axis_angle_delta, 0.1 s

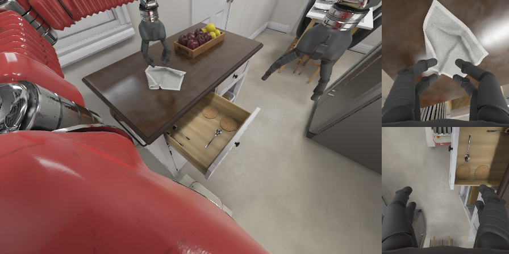R 544 1 1061, 0 0 -100, 0 100 0, 126, tips 18 -74 147, 18 74 147, -18 74 147, -18 -74 147. L 433 496 1004, -4 3 -100, 85 -52 -5, 34, tips 19 26 147, 18 -24 147, -18 -24 147, -18 24 146. Camera 92 43 1321, 42 33 -84, 62 -79 0

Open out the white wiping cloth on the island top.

right position: 0.0 0.0 0.0
left position: 0.8 -1.3 -2.6; rotation: 0.03 0.08 -1.00 6.2; gripper: 2.5; thumb: 0.0 -0.5 0.0; index: 0.0 0.5 0.0; middle: 0.0 0.5 0.0; ring: 0.0 -0.4 0.0
